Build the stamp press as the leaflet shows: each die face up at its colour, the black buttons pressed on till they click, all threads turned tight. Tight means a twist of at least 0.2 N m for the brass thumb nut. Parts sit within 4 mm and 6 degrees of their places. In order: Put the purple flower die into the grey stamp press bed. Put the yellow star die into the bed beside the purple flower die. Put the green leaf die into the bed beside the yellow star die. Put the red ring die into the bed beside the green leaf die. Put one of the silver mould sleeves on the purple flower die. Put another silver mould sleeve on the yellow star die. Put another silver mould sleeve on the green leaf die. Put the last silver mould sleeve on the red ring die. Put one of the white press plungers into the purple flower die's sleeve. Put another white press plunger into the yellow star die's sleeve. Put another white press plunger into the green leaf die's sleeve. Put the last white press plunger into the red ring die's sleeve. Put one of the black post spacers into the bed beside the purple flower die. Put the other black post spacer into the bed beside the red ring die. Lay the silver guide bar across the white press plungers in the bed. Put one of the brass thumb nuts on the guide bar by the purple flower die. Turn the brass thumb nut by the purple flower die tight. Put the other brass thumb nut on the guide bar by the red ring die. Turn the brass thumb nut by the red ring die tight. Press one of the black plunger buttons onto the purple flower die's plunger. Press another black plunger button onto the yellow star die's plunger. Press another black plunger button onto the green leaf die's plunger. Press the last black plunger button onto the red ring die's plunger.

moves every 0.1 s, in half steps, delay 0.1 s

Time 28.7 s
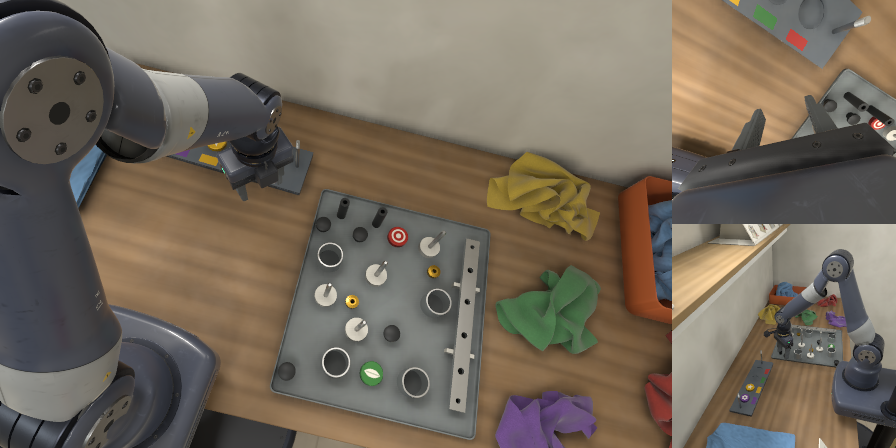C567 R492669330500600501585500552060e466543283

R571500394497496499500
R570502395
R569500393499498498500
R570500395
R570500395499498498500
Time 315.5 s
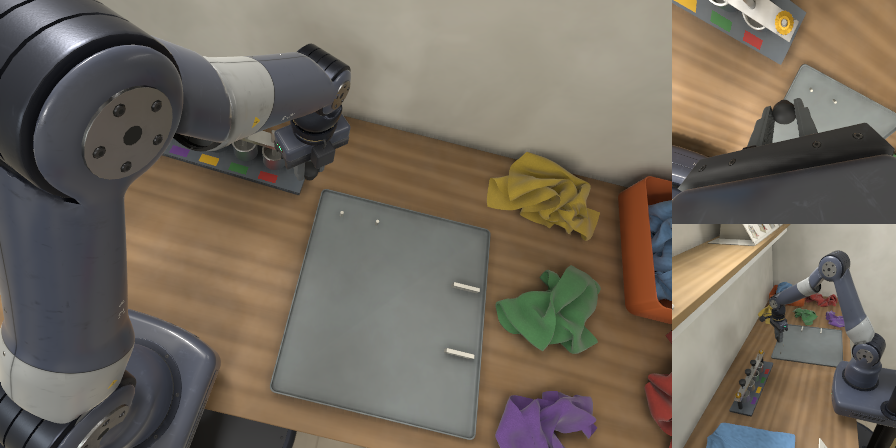C567 R507661346500600499587500548031e471549293

R439500596
R445500589
R460500566
R478498536
R491498514
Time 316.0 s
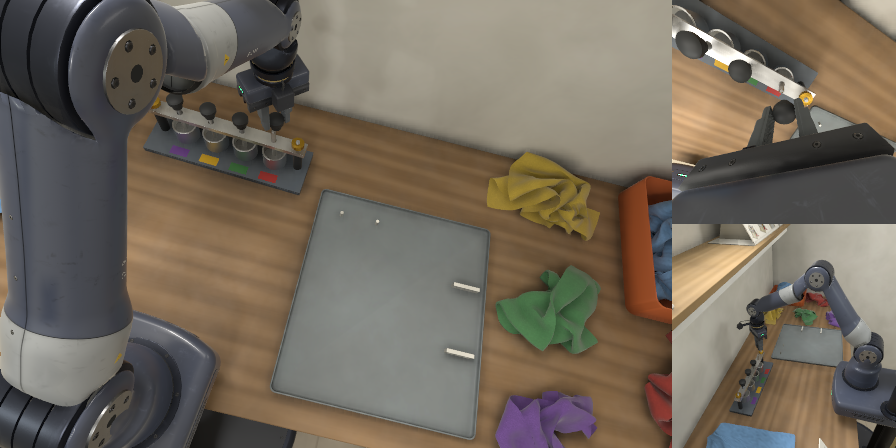C567 R493661369500600500587500548031e466556304

hold
R501498497500502500500
hold
hold
hold
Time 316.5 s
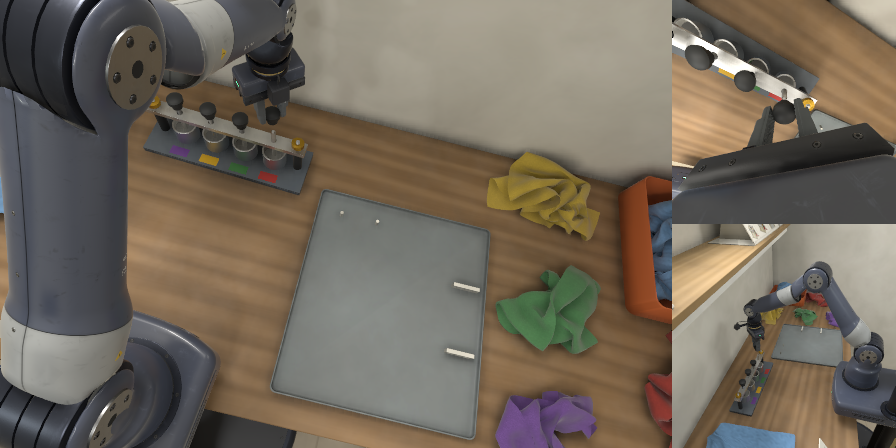C567 R493661370500600500588500548031e466556304

hold
R501500497
R502500495
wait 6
R499506498
R499514498
R499520498
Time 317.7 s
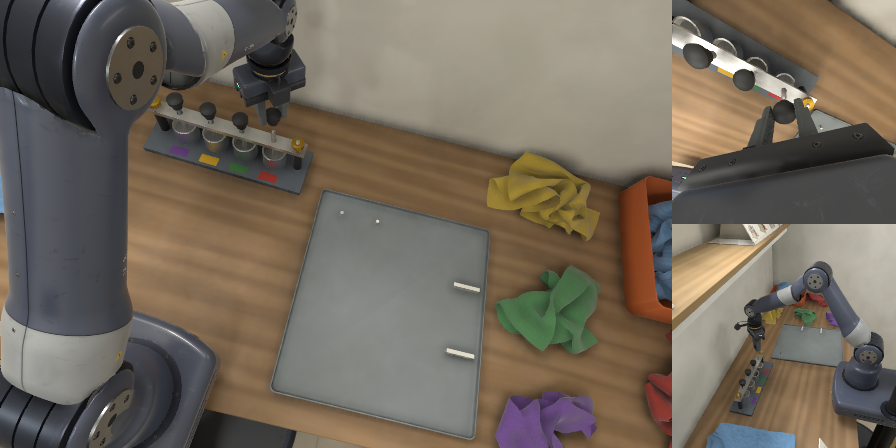C567 R493662370500600500588500548031e466556304

R499524498
R499526498
R500526500
R501526497
R501524497
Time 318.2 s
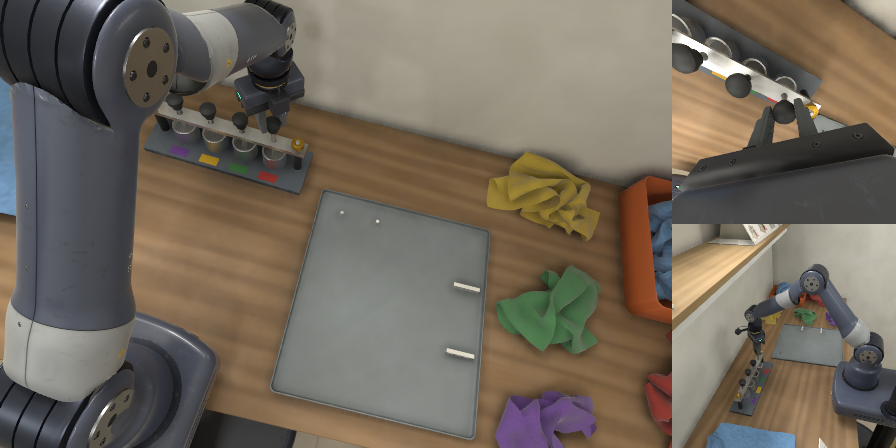C567 R493670370500600500588500548031e467559308

R501522497
R499518498
hold
hold
R501500497
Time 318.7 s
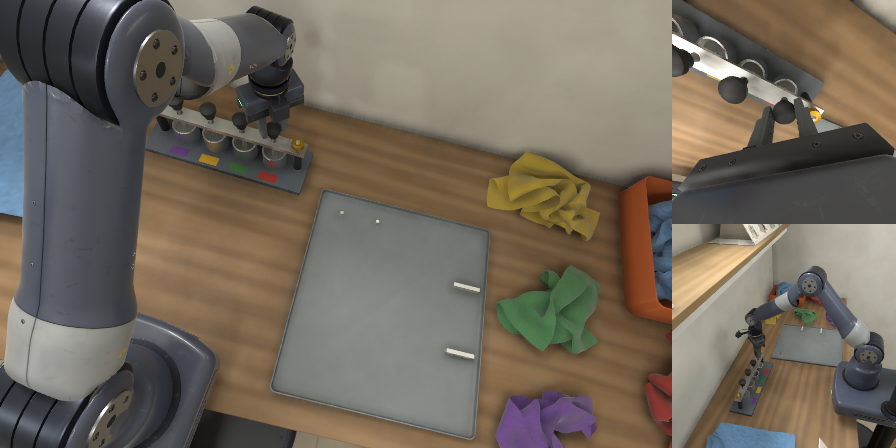C567 R493672370500600500588500548031e468560309

R501486497
R502474499
R500468500
R499478498
hold
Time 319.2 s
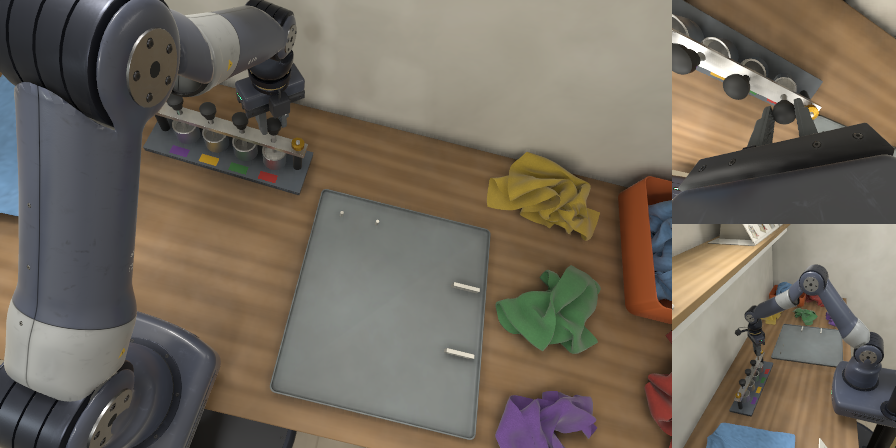C567 R493668370500600500588500548031e467558307

hold
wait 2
R501506497
R501516497
R499520498
R499518498502500499511
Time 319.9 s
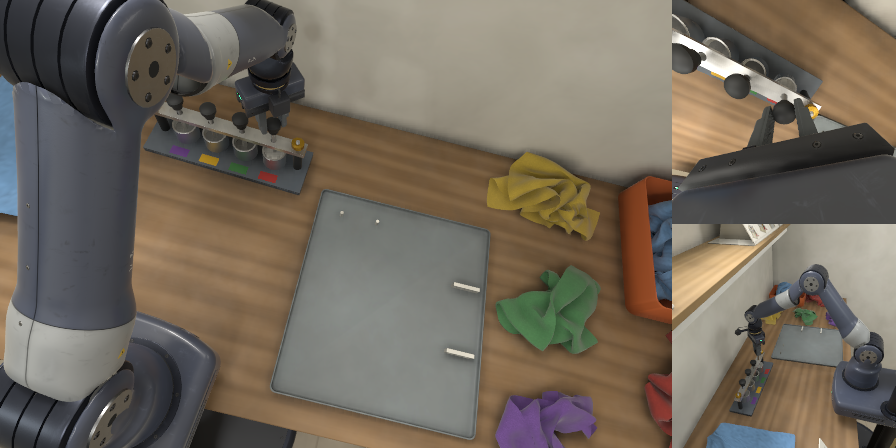C567 R493670370500600500588500548031e467559308

R501510497
R501502497500500500500
hold
R499496498
R499484498
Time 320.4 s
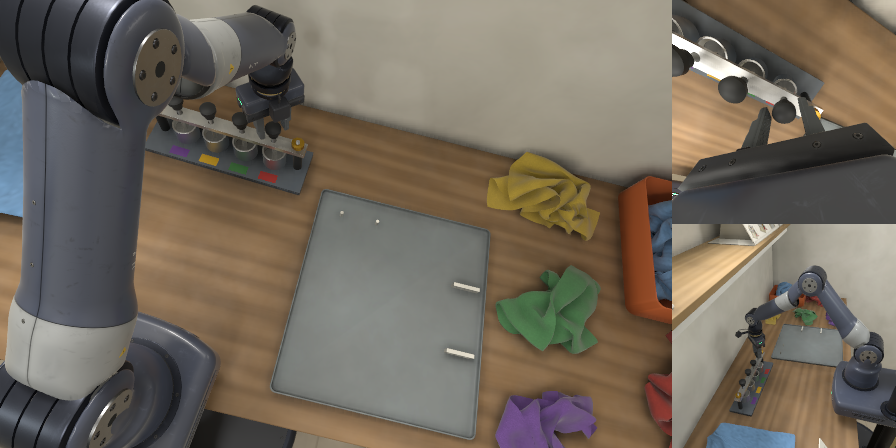C567 R493672370500600500588500548042e468560308

R496468497
R480440492500504500500
R460420487500508500540
R428424478500512500540
R402444471500516500540
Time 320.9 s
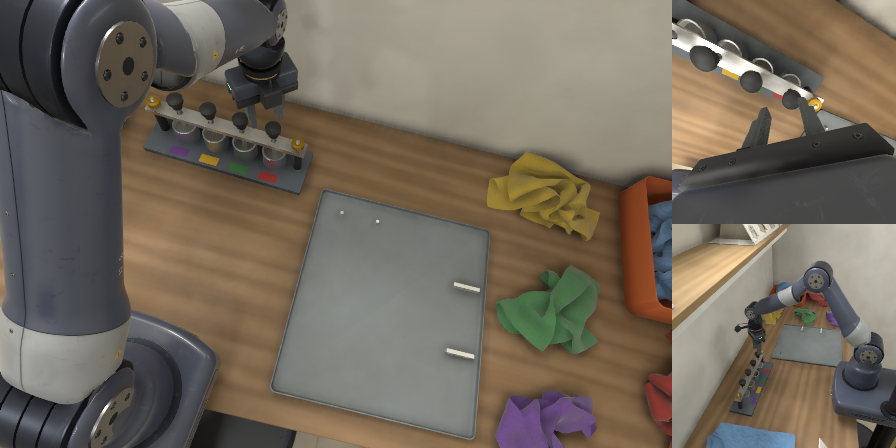C567 R488660369500600500589499545042e463554302

R388470470500518500540
R387490468499520503540
R385498469499520503540
R388498470500520500533
R392500470500520500500
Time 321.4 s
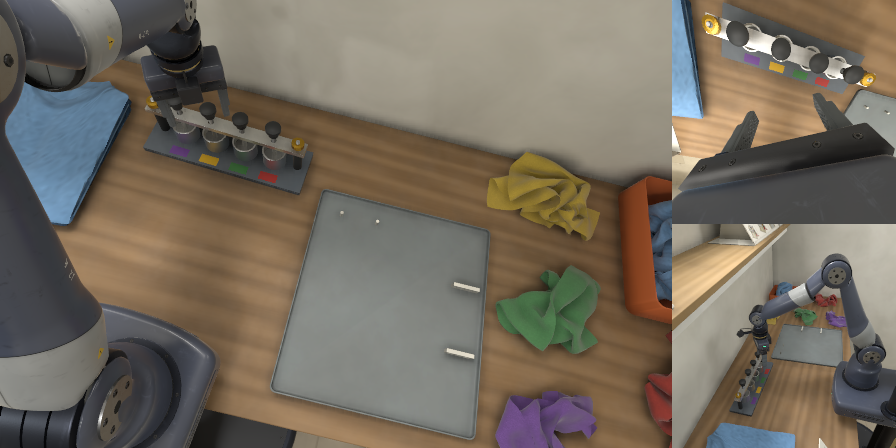C567 R459652361500600500596500529082e449544292

R400500471499518503500
R431500479499512503500
R461498489499506503500
R484498495
R496500497500502500500
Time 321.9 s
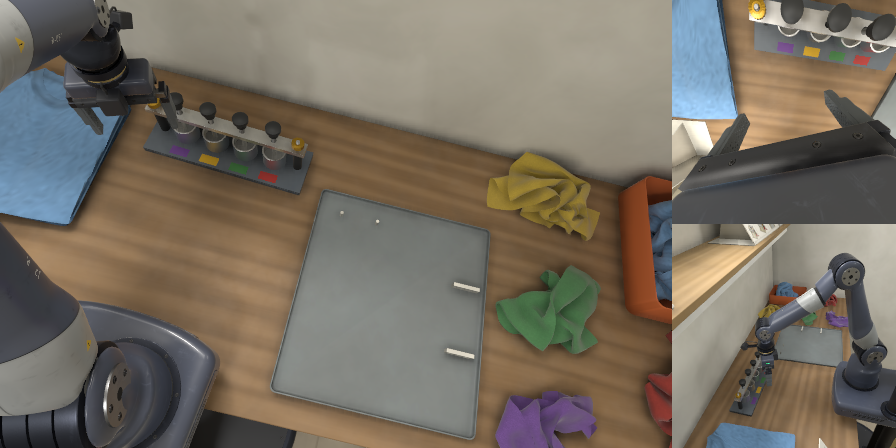C567 R436652355500600500599500515110e441542287

hold
hold
hold
hold
hold
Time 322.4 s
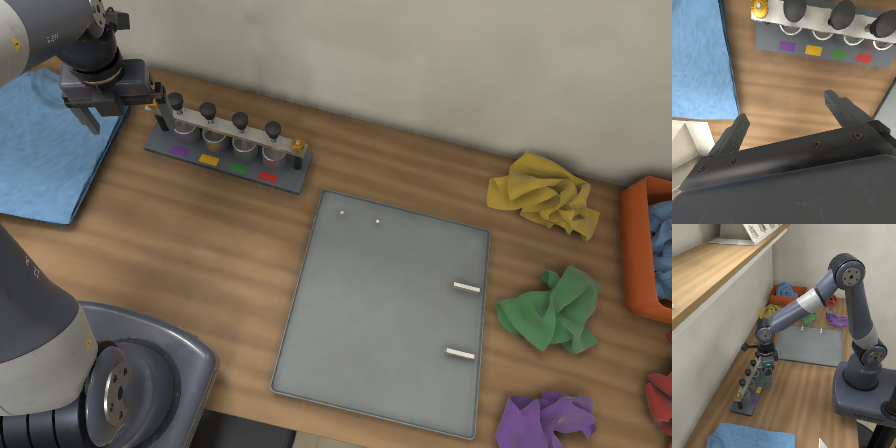C567 R436652354500600500599500515110e440542287

R502498499
hold
hold
R502500499
